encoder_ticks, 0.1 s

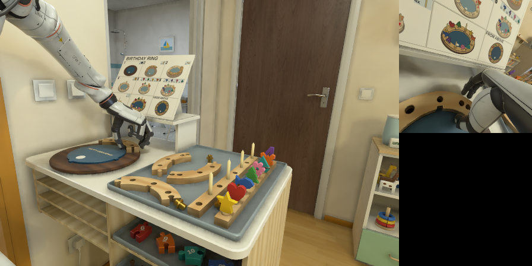R joints -34 30 89 -59 56 82, 692 310 47, 8 10 -99, 83 -55 1, 58, tips 21 28 176, 34 107 178, 9 108 177, -14 59 84, -31 57 76. Torso joints 387. Base. Camera 53 -385 326, 84 49 -24, 51 -86 4
1660,2384,3061,1372,2685,2983,58,21,28,176,34,107,178,9,108,177,-14,59,84,-31,57,76,387,0,0,2048

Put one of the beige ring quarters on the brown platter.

1660,2383,3061,1370,2687,2983,61,21,24,177,34,105,178,9,105,178,-14,57,90,-30,56,81,387,0,0,2048
